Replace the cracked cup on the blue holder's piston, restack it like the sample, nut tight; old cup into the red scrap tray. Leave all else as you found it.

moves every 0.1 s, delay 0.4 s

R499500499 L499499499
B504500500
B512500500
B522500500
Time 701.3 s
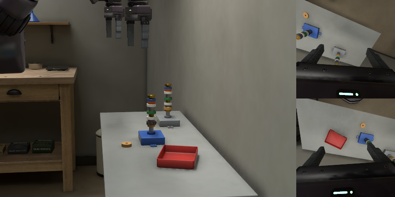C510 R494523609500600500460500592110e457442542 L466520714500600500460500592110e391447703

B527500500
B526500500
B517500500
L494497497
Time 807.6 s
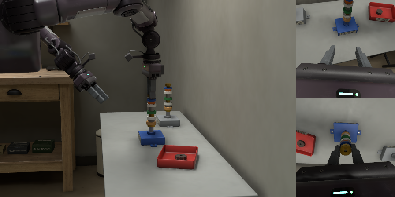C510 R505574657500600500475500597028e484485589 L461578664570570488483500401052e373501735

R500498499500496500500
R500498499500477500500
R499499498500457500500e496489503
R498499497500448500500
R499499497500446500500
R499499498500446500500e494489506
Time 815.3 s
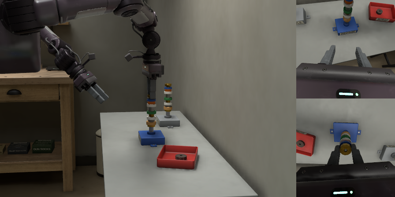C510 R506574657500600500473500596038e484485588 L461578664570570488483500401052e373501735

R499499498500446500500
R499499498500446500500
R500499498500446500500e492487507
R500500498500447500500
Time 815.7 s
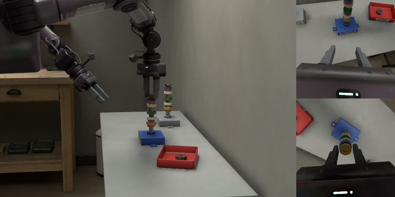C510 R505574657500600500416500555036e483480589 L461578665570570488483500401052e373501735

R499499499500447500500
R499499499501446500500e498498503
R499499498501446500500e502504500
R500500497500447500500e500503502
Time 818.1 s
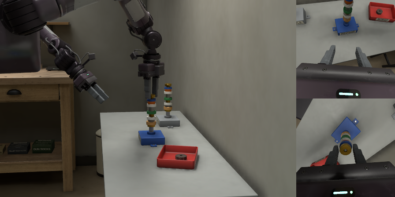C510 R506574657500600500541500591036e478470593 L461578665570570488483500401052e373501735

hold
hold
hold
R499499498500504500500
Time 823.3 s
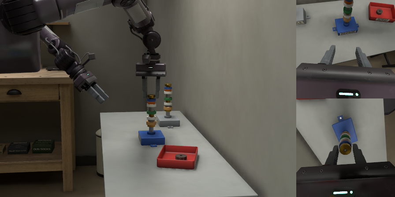C510 R505574657500600500400500494036e480475591 L461578664570570488483500401052e373501735

R500500498500449500500e500504503
R499500499500449500500e498501504
R499499499500449500500e498500503
R499499499500448500500e499502502
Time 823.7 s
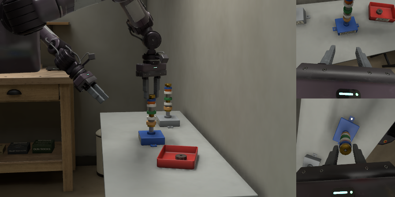C510 R505574657500600500433500426036e480474591 L461578665570570488483500401052e373501735

R499499498500449500500e500503502
R499499498500449500500e499501502
R499499498500449500500e499500503
R499499499500449501500e499502503
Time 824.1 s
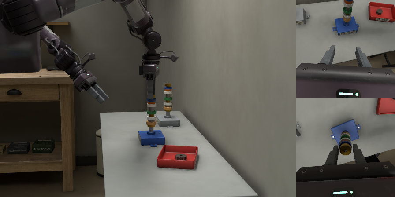C510 R505574657500600500505500400036e479473592 L461578664570570488483500401052e373501735

R500500499500449501500e500504502
R500500498501448500500e501504501
R500499498501449500500e500501501
R499499498500452500464e499501503
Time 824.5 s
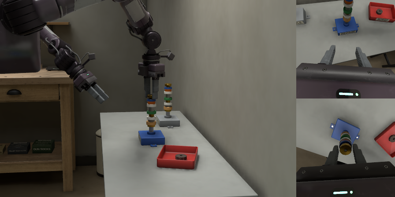C510 R505574657500600499573499432036e479473592 L461578664570570488483500401052e373501735

R498499499500467500500
R499499499500484500500
hold
hold
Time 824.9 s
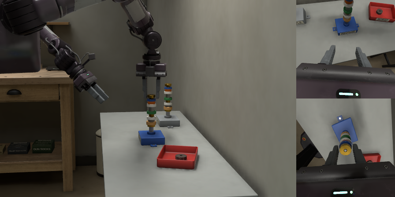C510 R506574657500600500600500502036e479473592 L461578664570570488483500401052e373501735

hold
hold
hold
R499499498500503500500
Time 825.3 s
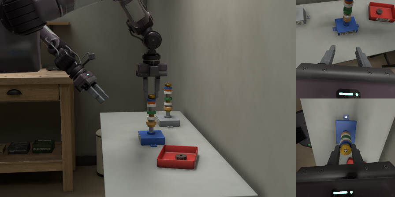C510 R506574657500600500597500525028e479472592 L461578665570570488484500401052e373501735

R499500498500521500500
R499500498500541500500
R499500498500549500500
R499500498500550500500
R499500498500550500500
R499500498500551500500
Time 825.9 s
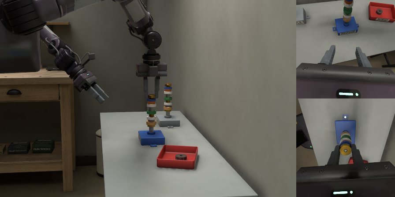C510 R506574657500600500600500503028e480475591 L461578665570570488483500401052e373501735

R499500498500551499500
R499500498500551500500e500506503
R499500498500551500500
R499500498500550500500e499503504
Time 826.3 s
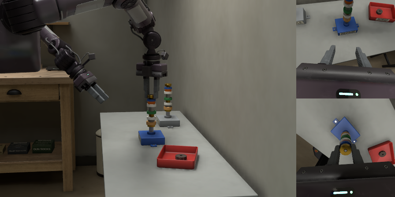C510 R506574657500600500574500433028e483481589 L461578664570570488483500401052e373501735

R499500498500550500500e498500504
R499500498500550500500e498501505
R499500499500551500500e498501505
R499500499500551500500e498501505
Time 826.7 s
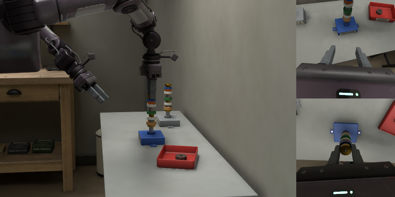C510 R506574657500600500506500400028e484483589 L461578664570570488483500401052e373501735

R499500499500551500500e499503504
R499500499500551500500e499502503
R499500499500551500500e499503503
R499500499500550500500e499503503
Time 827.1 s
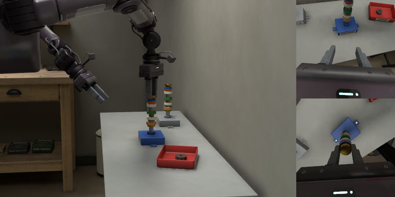C510 R506574657500600500436500424028e483482589 L461578664570570488483500401052e373501735

R499500499500550500500e499502503
R499500499500547500500e499502503
R499500498500531500500
hold
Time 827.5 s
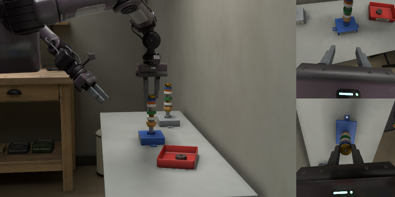C510 R506574657500600500401500490028e484483589 L461578664570570488483500401052e373501735

hold
hold
R499500498500513500500e498500504
R499500498500524500500
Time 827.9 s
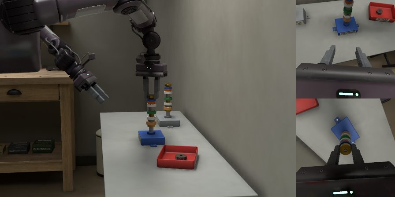C510 R506574657500600500409500542029e484483589 L461578665570570488484500401052e373501735

R499500499500518500500e498500504
R499500499
hold
hold
